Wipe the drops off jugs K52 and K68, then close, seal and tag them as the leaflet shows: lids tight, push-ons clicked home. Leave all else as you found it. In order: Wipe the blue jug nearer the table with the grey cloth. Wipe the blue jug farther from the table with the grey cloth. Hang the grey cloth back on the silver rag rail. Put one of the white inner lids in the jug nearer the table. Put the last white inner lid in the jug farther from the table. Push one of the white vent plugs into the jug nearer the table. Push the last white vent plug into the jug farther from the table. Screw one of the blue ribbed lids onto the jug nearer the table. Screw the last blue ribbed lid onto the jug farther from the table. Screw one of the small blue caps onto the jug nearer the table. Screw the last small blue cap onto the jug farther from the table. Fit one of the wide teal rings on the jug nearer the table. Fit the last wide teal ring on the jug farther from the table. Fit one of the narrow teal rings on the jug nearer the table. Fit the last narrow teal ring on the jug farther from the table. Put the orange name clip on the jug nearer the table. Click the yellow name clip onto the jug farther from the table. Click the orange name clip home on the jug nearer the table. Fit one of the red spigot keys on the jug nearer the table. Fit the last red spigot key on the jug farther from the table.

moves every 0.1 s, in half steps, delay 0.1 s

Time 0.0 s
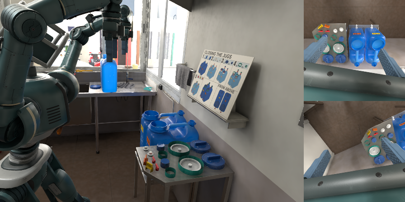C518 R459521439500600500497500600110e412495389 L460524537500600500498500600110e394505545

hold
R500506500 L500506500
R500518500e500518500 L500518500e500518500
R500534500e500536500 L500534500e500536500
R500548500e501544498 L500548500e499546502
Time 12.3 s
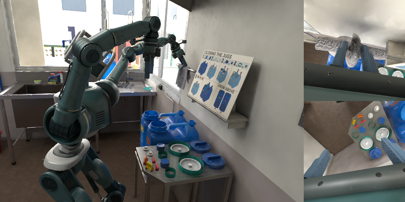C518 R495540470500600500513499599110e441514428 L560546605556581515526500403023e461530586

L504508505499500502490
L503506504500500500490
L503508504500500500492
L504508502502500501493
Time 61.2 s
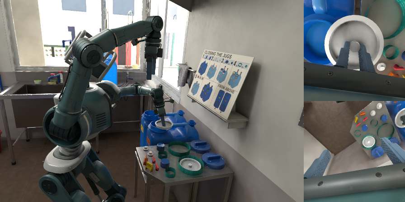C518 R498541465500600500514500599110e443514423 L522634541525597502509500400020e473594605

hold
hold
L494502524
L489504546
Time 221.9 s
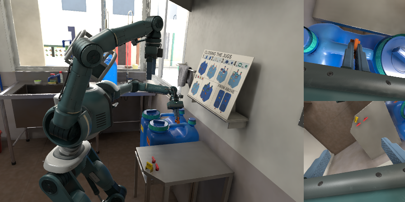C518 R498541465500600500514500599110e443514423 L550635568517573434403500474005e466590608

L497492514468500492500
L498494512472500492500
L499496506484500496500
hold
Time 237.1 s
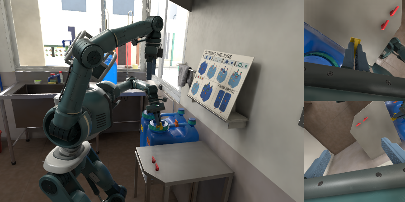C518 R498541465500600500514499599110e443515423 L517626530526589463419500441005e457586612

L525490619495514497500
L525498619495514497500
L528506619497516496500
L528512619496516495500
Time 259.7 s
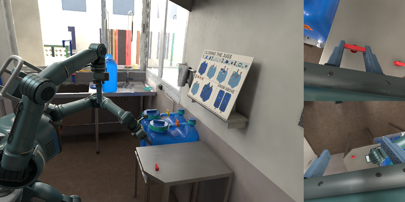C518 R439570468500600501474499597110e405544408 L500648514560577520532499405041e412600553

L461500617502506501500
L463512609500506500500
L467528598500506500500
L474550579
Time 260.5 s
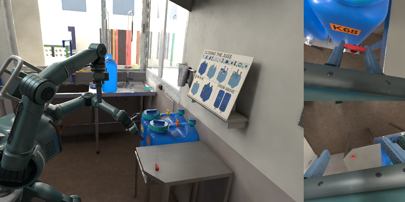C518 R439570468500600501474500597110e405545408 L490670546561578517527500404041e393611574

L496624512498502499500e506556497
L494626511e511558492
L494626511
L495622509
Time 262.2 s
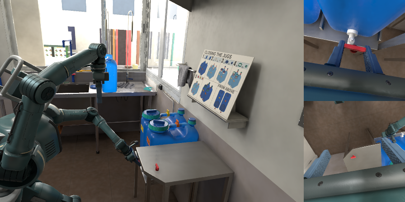C518 R439570468500600501474500597110e405544408 L488718550561578516525500403041e397635569

hold
L511506508
L526510516501498498500
L530512516
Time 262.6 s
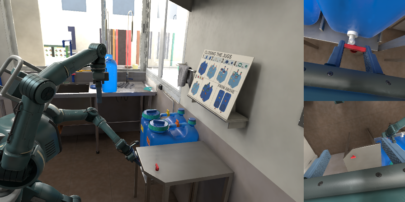C518 R439570468500600501474500597110e405544408 L491719552561577516526500403041e399636568

L526510511
L514518507
L503528504
L498532499
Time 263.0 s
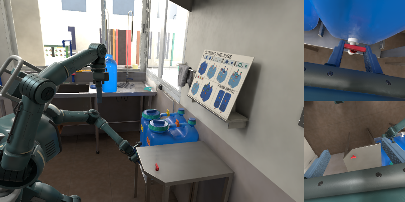C518 R439570468500600501474500597110e405544408 L494723554561577517526500404041e401639564

L496528498501500498500
L488534498
L483536498
L483536498
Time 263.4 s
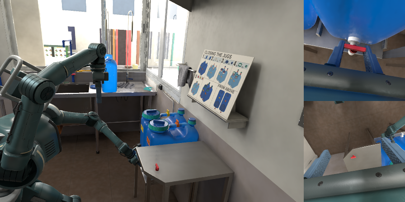C518 R438570468500600501474499597110e405544408 L494726554564575517526500403041e401642563

hold
L488522498
L492514498e509490496
L496506500e511488497
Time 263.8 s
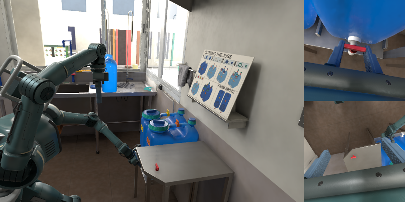C518 R438570468500600501474500597110e405544408 L494726554564575517526500404041e401642563

L500500500
hold
L500498500
hold
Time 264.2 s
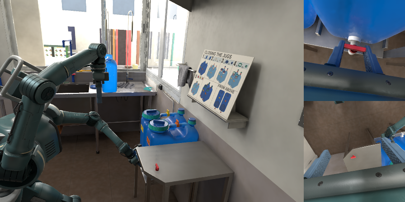C518 R439570468500600500474500597110e405544408 L494726554562577517526500404041e402641563

hold
L500498500500500500511
hold
hold
hold
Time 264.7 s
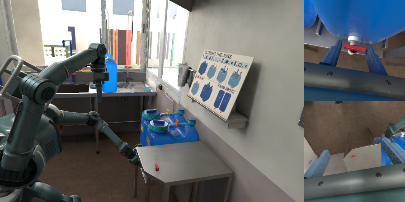C518 R439570468500600500474500597110e405544408 L494726554562577517526500404052e402640563

L490488497
L472466492
L452440484
L437420474500500500503
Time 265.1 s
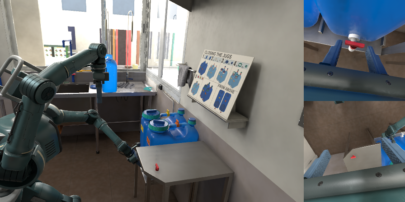C518 R439570468500600500474500597110e405544408 L489719552562577517526500404052e397636569

L436408458e456448545
L443406441e474452527
L449408430e488458514
L451408425e496462507
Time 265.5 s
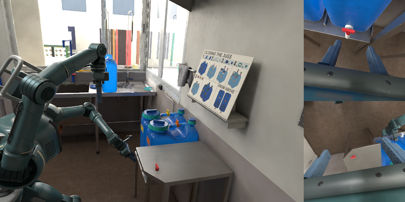C518 R439570468500600501474500597110e405544408 L476699540562576517526500403055e390626576

L458412424e507464499
L471416422499498502500
L488422419
L506428415
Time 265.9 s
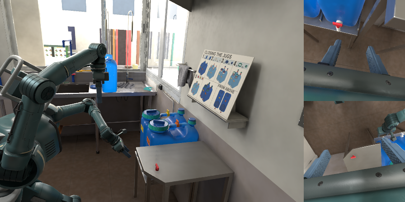C518 R438570468500600500474500597110e405544408 L470681524562577517527500404055e394620574

Re500502500 L523434413e565468448
L540440410e573466434
L556446410e571472424
Re499502502 L566452408e570478415
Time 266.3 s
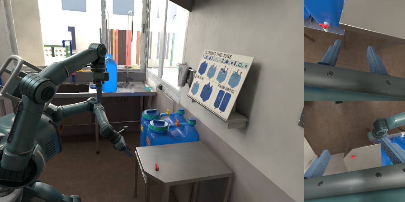C518 R439570468500600501474500597110e405545408 L478668505561577517527500404055e409613561

L573454407
L577450405500500500500
L574456406
L576454407
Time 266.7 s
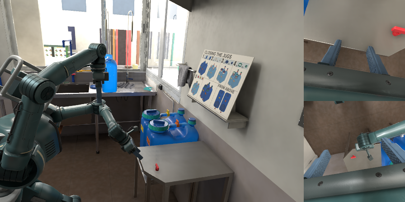C518 R439570468500600500474500597110e405544408 L494658485561578518527501404055e422610539

L574456410
L572460414500502500500
L558482436
L539514469
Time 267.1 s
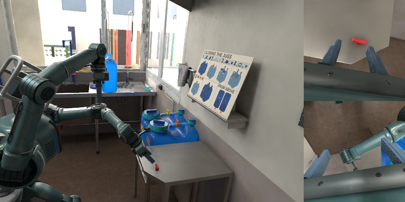C518 R439570468500600500474500597110e405544408 L508650467560578517527501404055e427608516

L523528494
L512518504
L504506502
hold
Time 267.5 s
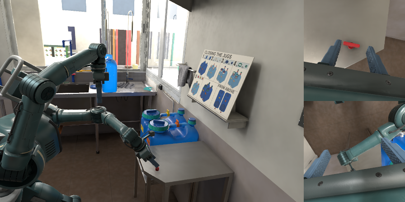C518 R438570468500600501474500597110e405544408 L511654467561578517526501404055e427611513

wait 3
L500502500
hold
L500502500
hold
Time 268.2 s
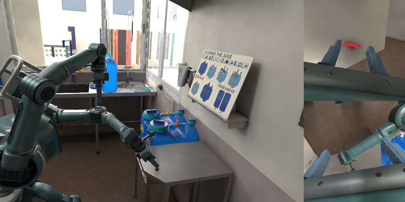C518 R439570468500600501474500597110e405544408 L511654467561578517526501404055e428611513

hold
L505520503500498500500
L512540506498496499500
L515548506
L512542506
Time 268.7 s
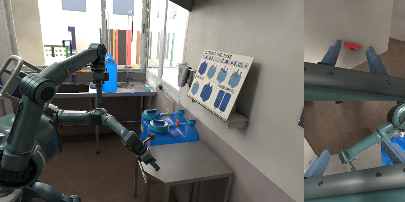C518 R439570468500600501474500597110e405544408 L513661468561578518528500404055e428615512

L507528504500498500500
L505514503500498500475
L503504499
hold
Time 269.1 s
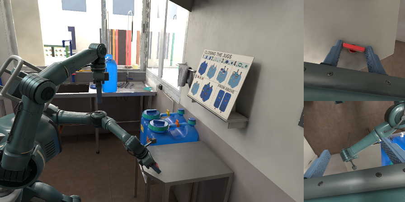C518 R439570468500600501474500597110e405544408 L514665468560578518529500404042e428617511

L500502500
hold
hold
L500470500
L500438504
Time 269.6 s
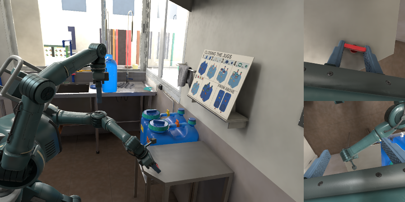C518 R439570468500600500474500597110e405544408 L514663468560578518529500404041e428616511

L492420528
L484428557
L474452593
L467478616
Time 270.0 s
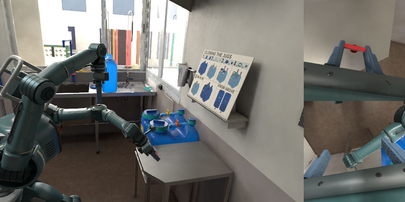C518 R439570468500600501474499597110e405544408 L511649479561577518529500404041e426608524

L463492627
L462498629499502502500e450492621
L462502629
L462504629
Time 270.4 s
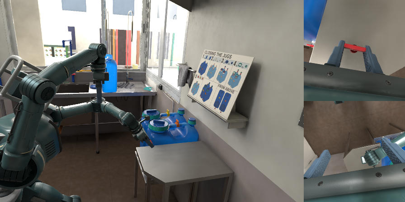C518 R439570468500600501474499597110e405544408 L503648507561577517528499404041e416607550

L463506627
L465510624
L465520619
L466534613502502501500e428514564
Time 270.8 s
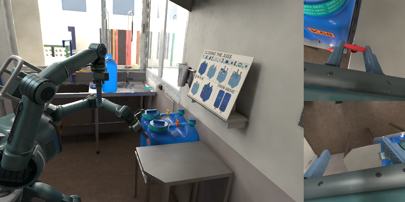C518 R439570468500600501474499597110e405544408 L495650533561578517528499404041e401610568

L468546608
L469556601
L470570595
L473582590
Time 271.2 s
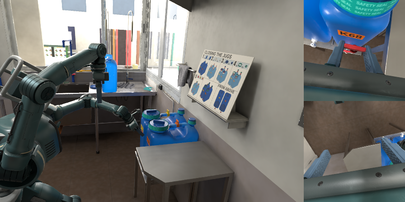C518 R439570468500600501474499597110e405544408 L488662555561578517527500404041e388615578

L474594584
L474602579
L477604578e469532511
L477606578500502500500e478528507
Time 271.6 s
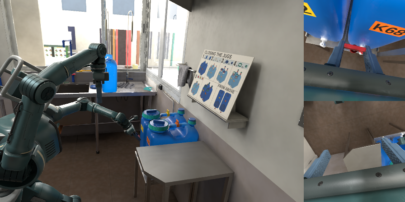C518 R439570468500600501474500597110e405544408 L483683572561578517527500404041e379623582

L475604577
L474604579
L476604576
L476600571
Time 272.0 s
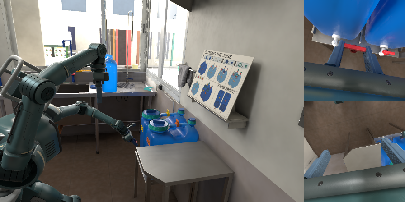C518 R438570468500600501474500597110e405544408 L478705589561578516526500403041e377630582

L481580558500500500500
L487556543
L493528521
hold
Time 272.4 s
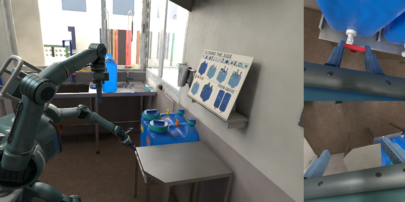C518 R439570468500600501474500597110e405544408 L475718599561578516526500403041e379636580

L502500501
hold
hold
L513504505
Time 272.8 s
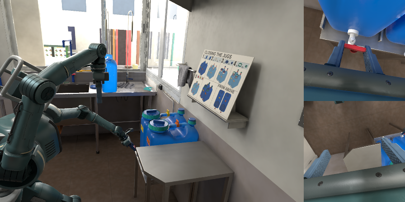C518 R439570468500600501474500597110e405544408 L475718599561578516526500403041e379636580

L527506509
L532508512501500498500
L528510512
L516518508
